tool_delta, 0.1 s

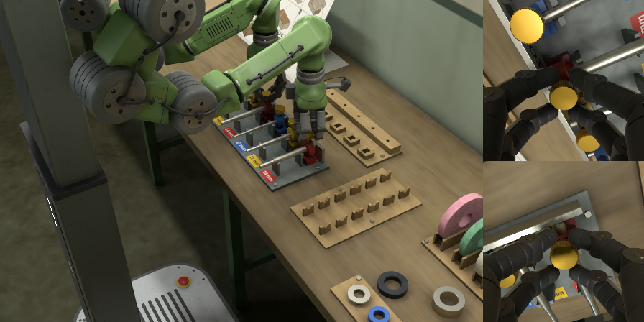R 114 908 1154, 0 100 -1, 14 -1 -99, 9, tips 19 -12 147, 18 12 147, -18 12 147, -18 -12 147. L 22 910 1322, 0 100 0, -100 0 -4, 8, tips 18 12 147, 18 -12 147, -18 -12 147, -18 12 147. Base. Camera 1001, -3 65 76, 100 4 0

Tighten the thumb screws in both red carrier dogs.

R501501500500500441501t500501500i500500500m500500500r500501500 L500500500500500441501i500501500m500500499r500501501
